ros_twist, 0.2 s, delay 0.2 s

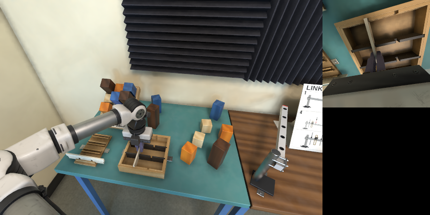R 682 2 43, -1 0 -100, -35 -94 0, 5. Base. Camera 254 -15 610, 77 -14 -63, -18 -98 0

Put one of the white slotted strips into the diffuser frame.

twist: {linear: {x: -0.001, y: 0.003, z: -0.009}, angular: {x: 0.00, y: 0.00, z: 0.00}}
gripper: {position: 0.000}
cmd_vel: {linear: {x: 0.000, y: 0.000}, angular: {z: 0.00}}
